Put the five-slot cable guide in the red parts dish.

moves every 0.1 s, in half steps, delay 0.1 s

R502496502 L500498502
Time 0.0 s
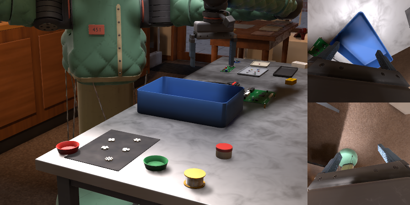C519 R357570568500600500402500482110e269534658 L543582580500600500402500482110e621544677

L495498497
L486500489500500500493
R501498504 L469500476
L449502459500500500490
L434504445
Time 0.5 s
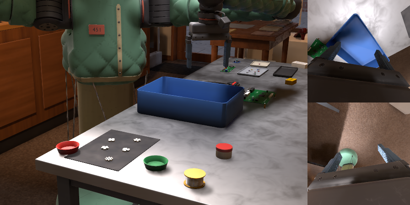C519 R357570568500600500402500483110e269534658 L538582575500600500402500482094e619544673

R500496502 L425506439498500500491e439496418
L423506438e433494417
L423504438498500500491
R503496504 L425508437
L422508436500500500490
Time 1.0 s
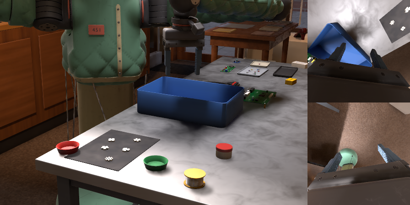C519 R357570568500600500402500482110e269534658 L520584560500600500402500482075e604542654

L425510437e418506424
L423512438498500500491e415504427
L425514439e413508431
L425516437498500500491e410512434
L425520437e406516437
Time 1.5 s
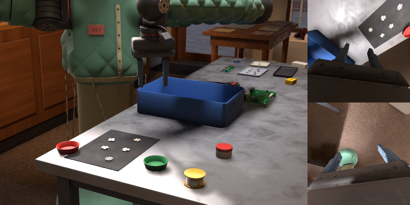C519 R357570568500600500402500482110e269534658 L496589541500600501402500482047e584543636

L427526439498500500491e405520441
R503496504 L429532440e404524445
L429536440498500500494e400526448
L435544447e406532455
L447554457e415538461
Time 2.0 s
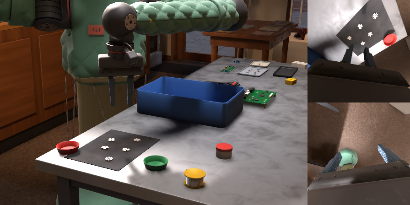C519 R357570568500600500402500482110e269534658 L476597524500600501402500482032e561546622

L461558467e432538473
L475554478
L490544492
L498528498
L500514502
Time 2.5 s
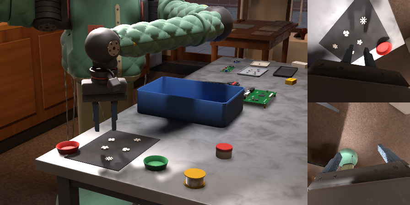C519 R357570568500600500402500482110e269534658 L468612517500600500402500482032e549553616

hold
hold
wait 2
L502498502
hold
L505494503
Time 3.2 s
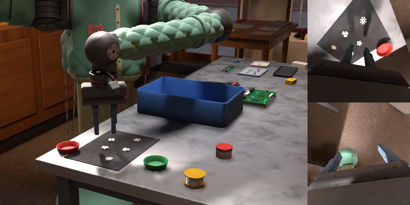C519 R357570568500600500402500482110e269534658 L468613517500600500402500482032e548555616

L505494505
hold
hold
L500498502
L498508500
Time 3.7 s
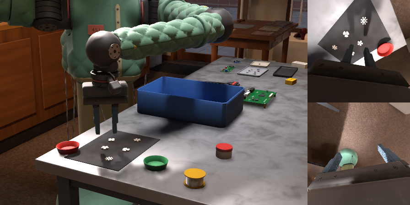C519 R357570568500600500402500482110e269534658 L469613517500600500402500482032e549555616

L498520500
L498528500
L498532500
L500528500498502500500
L502524502
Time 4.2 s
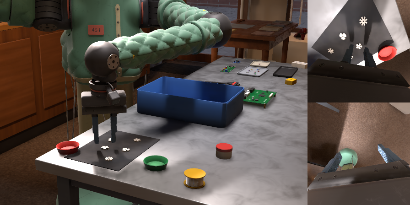C519 R357570568500600500402500482110e269534658 L468620517500600500402500482032e548558616

L503514504e482510493
L501508504e480508494
hold
L500498502500500500497
hold
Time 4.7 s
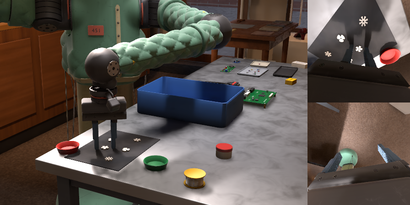C519 R357570568500600500402500482110e269534658 L468623517500600500401500483032e548560616

hold
L502496502500500502497
hold
L503498504500500500497
hold
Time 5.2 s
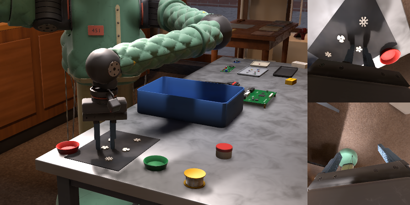C519 R357570568500600500402500482110e269534658 L468623517500600500401500483023e548560616

L500496502498500500497
hold
L500496502500500500497
hold
hold
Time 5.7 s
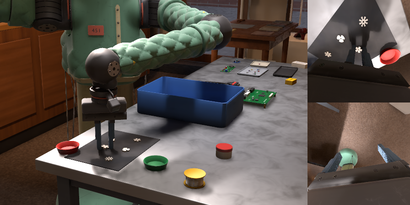C519 R357570568500600500402500482110e269534658 L468623517500600500401500483019e548560616

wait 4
L501496504
hold
hold
hold
L500484502
L496472501
L480454500
L461446497500498500500
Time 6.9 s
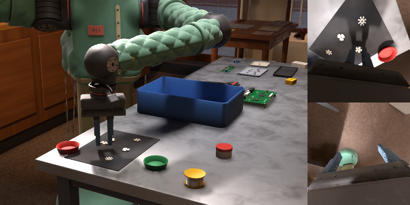C519 R357570568500600500402500482110e269534658 L467620516500600500401500483019e548559616

L435450490e418482475
L416468488e399490473
L420490489e404504478
L439508491
L464512495
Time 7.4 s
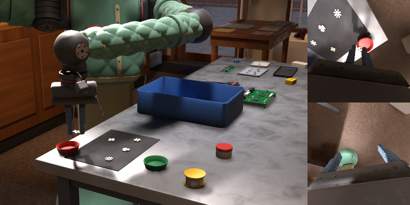C519 R357571568500600500402500482110e269534658 L450612514500600500402500482019e532554612

L484516501
L496508503
hold
hold
hold
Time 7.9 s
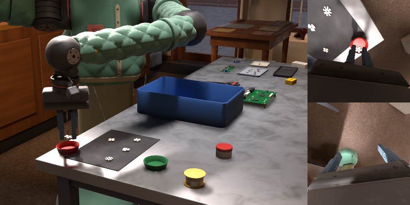C519 R357570568500600500402500483110e269534658 L445615513500600500402500482019e527556611

L498504502
L498512502
L498516502
L500516502
L501516504
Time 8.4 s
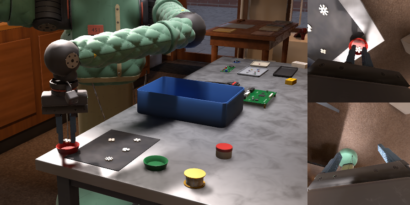C519 R357570568500600500402500482110e269534658 L444618513500600500402500482019e526558611

L503512504
L503506504
L502502502
L500500502
hold
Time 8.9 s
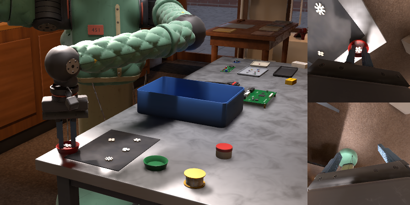C519 R357570568500600500402500482110e269534658 L444621513500600500402500482019e526560611

hold
L503496504
L503496504500500500503
hold
hold
hold
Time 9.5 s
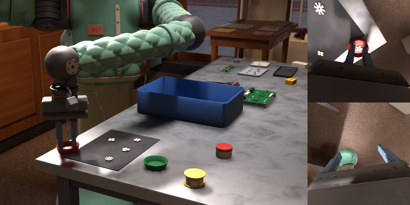C519 R357570568500600500402500482110e269534658 L444621513500600500402500482022e526560611

L502494502
L502486502
L501478504
Re504500491 L501462504e477486496
L501446504500500500518
L501426506
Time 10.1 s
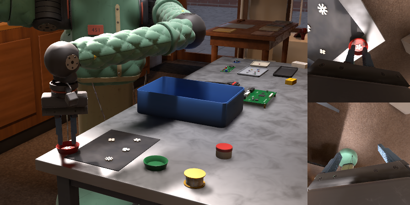C519 R357570568500600500402500482110e269534658 L444617513500600500402500482022e526557611

L502414510500500500539
L505414515e488464500
L506424521500500500520e494464503
L508448521e494482499
L506468519
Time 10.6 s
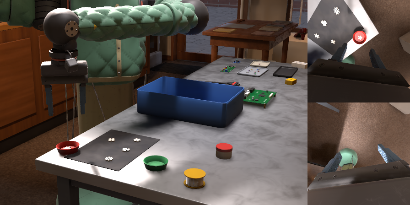C519 R357570568500600500402500482110e269534658 L445598515500600500402500482067e529546612

L504486511
hold
hold
hold
hold
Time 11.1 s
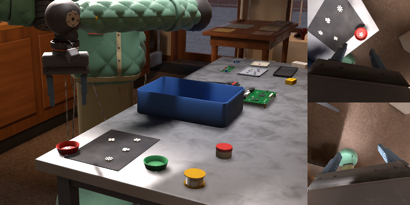C519 R357570568500600500402500482110e269534658 L445594517500600500402500482067e531545612

hold
L503496504
hold
hold
hold
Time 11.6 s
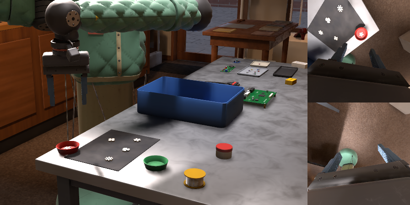C519 R357570568500600500402500482110e269534658 L445594518500600500402500482067e531545612

hold
hold
hold
hold
hold
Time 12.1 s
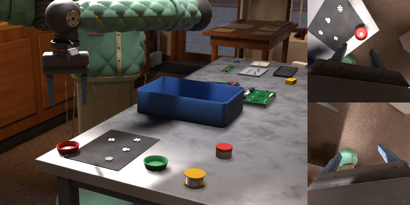C519 R357570568500600500402500482110e269534658 L445594517500600500402500482067e531545612

done
